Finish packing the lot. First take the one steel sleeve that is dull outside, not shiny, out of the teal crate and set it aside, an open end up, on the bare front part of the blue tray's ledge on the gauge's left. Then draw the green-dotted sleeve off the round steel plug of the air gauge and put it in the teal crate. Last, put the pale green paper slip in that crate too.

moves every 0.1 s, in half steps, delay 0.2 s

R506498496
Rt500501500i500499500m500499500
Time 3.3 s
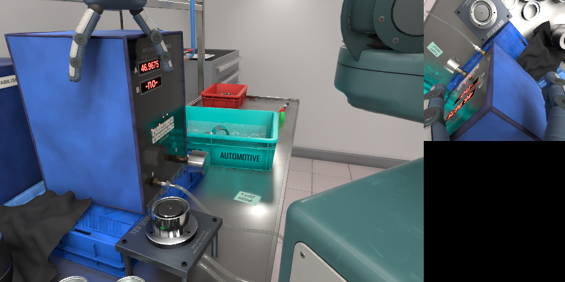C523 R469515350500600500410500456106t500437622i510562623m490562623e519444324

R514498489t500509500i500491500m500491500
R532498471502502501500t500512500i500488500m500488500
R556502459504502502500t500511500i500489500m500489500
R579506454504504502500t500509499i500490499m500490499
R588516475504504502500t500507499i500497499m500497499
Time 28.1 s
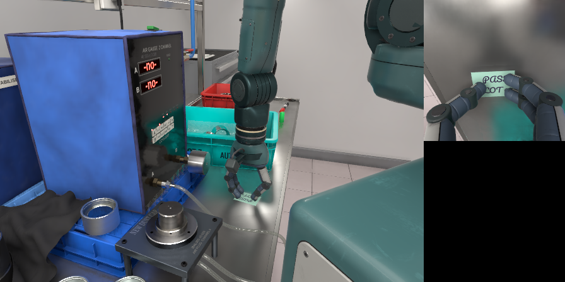C523 R518586379500600501412500548020t500483622i510517622m490518623e525473365

Rm500503501
R503504499t500494501i500504501
Rt500506501i500492501m500492501
Rt500513499i500489499m500488499
Rt500515499i500488499m500488499
R503506499i500491498m500491498
Rt500504500
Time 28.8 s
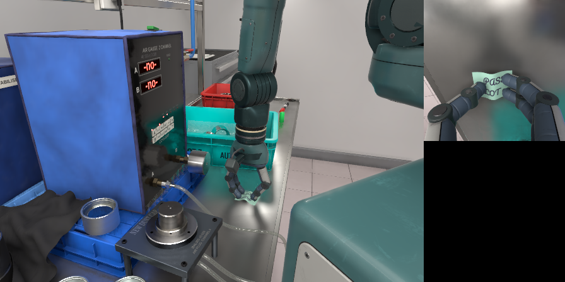C523 R518585379500600501412500548012t500486622i510513623m490513623e525473365

hold
Rt500502499
Rt500503499
Rt500504498
hold
Rt500505497
Rt500506497
Rt500506498
R504500497t500503499
R504482497t500502499
R503460499t500501500
R501444498
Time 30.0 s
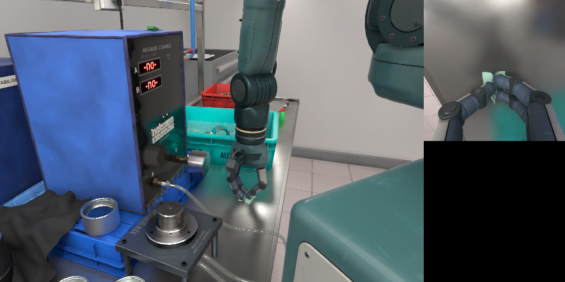C523 R518586379500600501412500548000t500495621i510507622m490507622e525473365

R501440498
R503448499
R503464499
R503482499
hold
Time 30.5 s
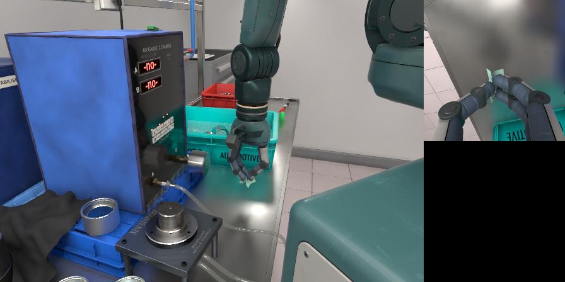C523 R518573379500600501412500548000t500494622i510506622m490506622e528463360

hold
hold
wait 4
R504478506500502500500
R504454515500504500500
R505440540500506500500
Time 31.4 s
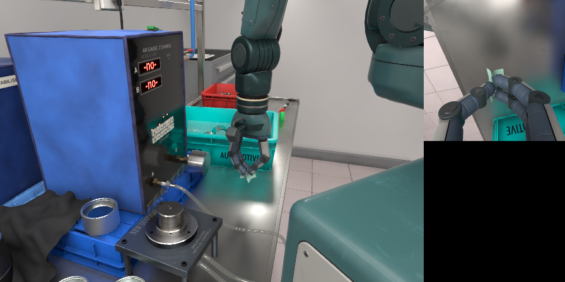C523 R518571379500600501412500548000t500494622i510506622m490506622e529461358

R502438563500508500500
R498446581500510500500
R494456589499510502500
R489468593500510504500
R486478596500510509500
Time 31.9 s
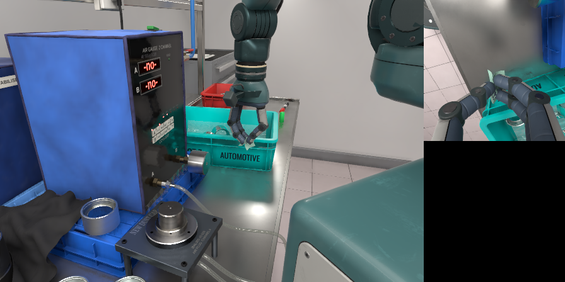C523 R518557392500600500416500554000t500494622i510506622m490506622e534457357

R485494598502510514500
R484512595502510519500
R488540579502512519500
R491564558504512520500
R500584531504512520500
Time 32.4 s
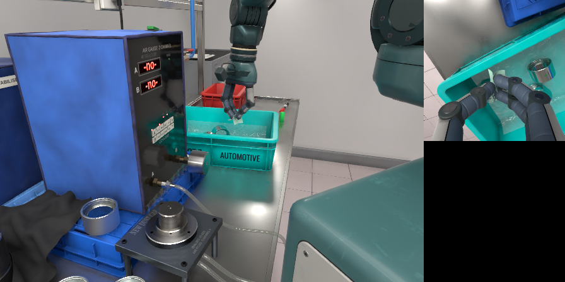C523 R514553418491600500421493561000t500494622i510506622m490506622e536471368

R507592508504510520500
R510584498505510518500
R510568494504508515500
R505552494
R502536496501502503500
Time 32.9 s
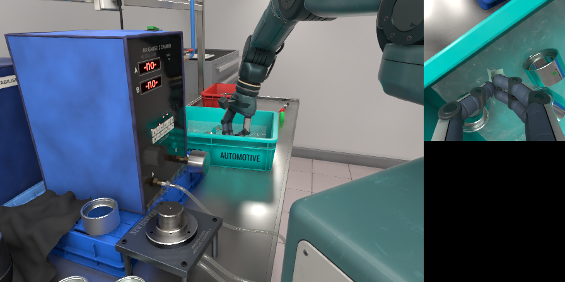C523 R514574426474597503430479569000t500494622i510506622m490506622e540490375

R501518498
hold
hold
hold
hold
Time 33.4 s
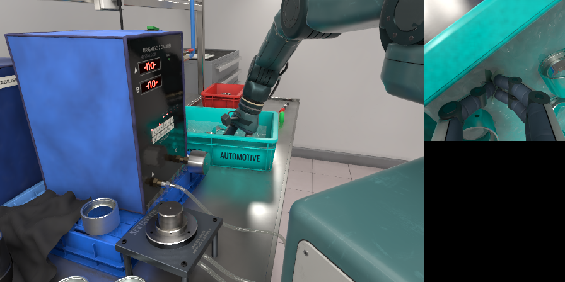C523 R514583425471596504433476570000t500494622i510506622m490506622e541496376

hold
hold
R500498496
hold
R501498498
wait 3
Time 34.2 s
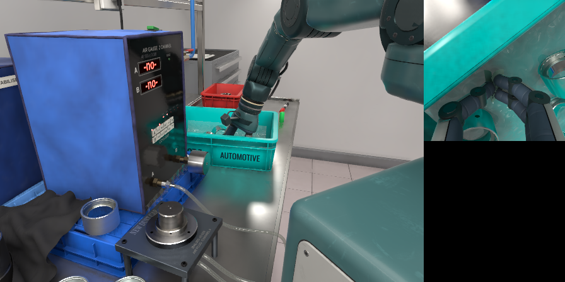C523 R514583425471596504433476570000t500494622i510506622m490506622e541496376

Rt500493500i500506501m500506501
Rt500482500i500517501m500517501
R502496496t500473500i500526501m500526501
Rt500481500i500519500m500519500
Rt500491500i500510500m500510500
hold
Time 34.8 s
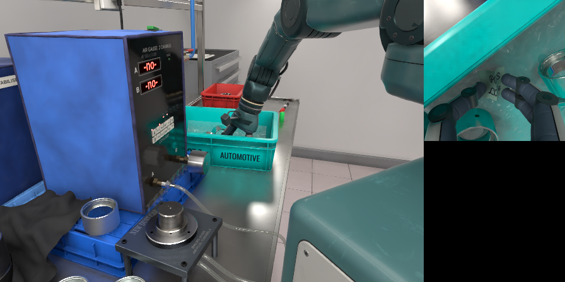C523 R514583425471596504433476570034t500475622i510523623m490523623e541495376

hold
R501498498
R501496498
R501494498
R502490496
R502470496
R503444499
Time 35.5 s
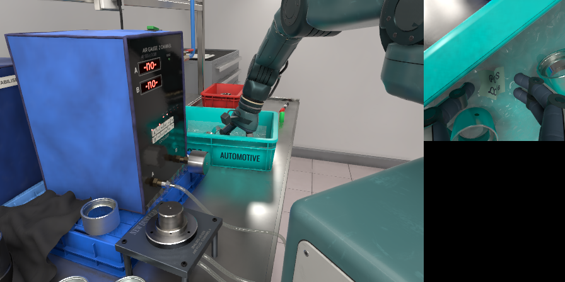C523 R514582425471596504433476570044t500470622i510529623m490528623e541495376

R509420500
R515404501
R521400493
R525406486
R522426487
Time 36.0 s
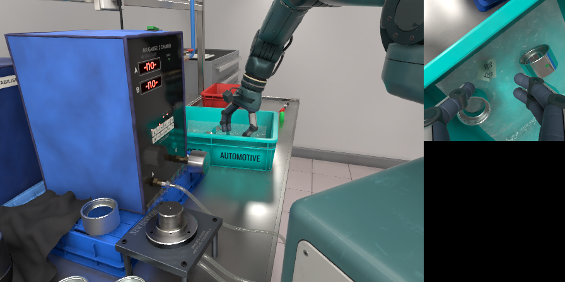C523 R516566425471596505433476570044t500470622i510529623m490528623e543482374

R516450490
R510474494
hold
hold
hold
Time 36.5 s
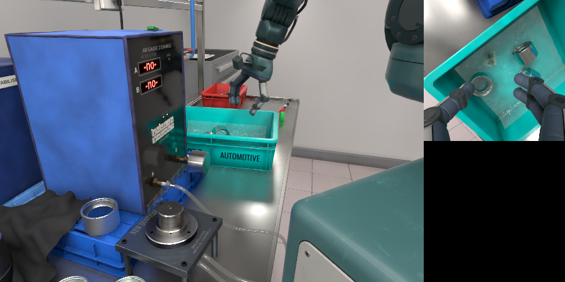C523 R520549423471596504433476570044t500470622i510529623m490528623e546469369

hold
hold
hold
hold
hold
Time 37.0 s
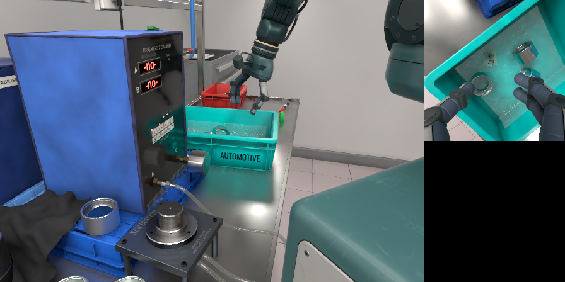C523 R520549423471596504433476570044t500470622i510529623m490528623e546469369

hold
hold
hold
hold
hold
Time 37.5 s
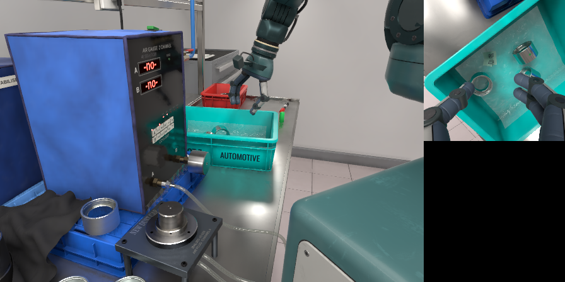C523 R520549423471596504433476570044t500470622i510529623m490528623e546469369

done
